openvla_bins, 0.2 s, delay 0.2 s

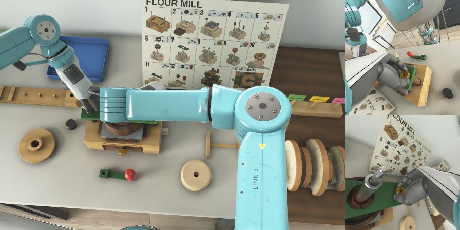R -54 -20 830, -1 41 91, 68 -66 31, 20, tips 17 29 124, 23 63 124, 7 65 124. L -234 -33 833, -2 42 91, -73 -63 27, 20, tips 15 -31 123, 25 -67 125, 6 -66 124. Base. Camera 918, 2 -42 -91

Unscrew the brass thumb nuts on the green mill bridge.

128 128 128 130 98 62 16 126 118 133 129 133 130 128 133 130 128 128 128 130 96 61 18 128 133 130 128 125 129 128 126 129 128 128 128
